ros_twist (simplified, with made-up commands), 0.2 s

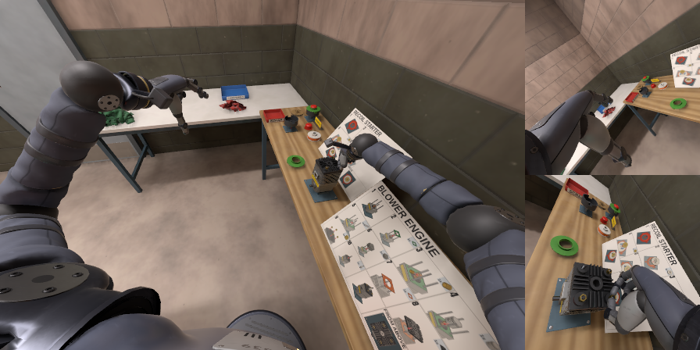R 744 -149 1031, 0 0 -100, 100 -3 0, 0, tips 19 36 106, 19 56 109, 6 45 63, -10 43 55, -22 42 51. L 519 330 1325, 47 -4 -88, -88 8 -47, 96, tips 15 13 123, 24 -106 124, 6 -106 126, -10 -40 66, -22 -39 60. Base. Camera 128 22 1556, 66 19 -72, 27 -96 0

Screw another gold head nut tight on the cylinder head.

right_twist: {linear: {x: 0.000, y: 0.000, z: 0.000}, angular: {x: 0.00, y: 0.00, z: -0.23}}
right_gripper: {position: 0.000}
right_thumb: {thumb_x: 0.000, thumb_y: 0.000, thumb_z: 0.000}
right_index: {index_x: 0.000, index_y: 0.000, index_z: 0.000}
right_middle: {middle_x: 0.000, middle_y: 0.000, middle_z: 0.000}
right_ring: {ring_x: 0.000, ring_y: 0.000, ring_z: 0.000}
right_little: {little_x: 0.000, little_y: 0.000, little_z: 0.000}
left_twist: {linear: {x: 0.000, y: 0.000, z: 0.000}, angular: {x: 0.00, y: 0.00, z: 0.00}}
left_gripper: {position: 0.096}
left_thumb: {thumb_x: 0.000, thumb_y: 0.000, thumb_z: 0.000}
left_index: {index_x: 0.000, index_y: 0.000, index_z: 0.000}
left_middle: {middle_x: 0.000, middle_y: 0.000, middle_z: 0.000}
left_ring: {ring_x: 0.000, ring_y: 0.000, ring_z: 0.000}
left_little: {little_x: 0.000, little_y: 0.000, little_z: 0.000}
cmd_vel: {linear: {x: 0.000, y: 0.000}, angular: {z: 0.00}}
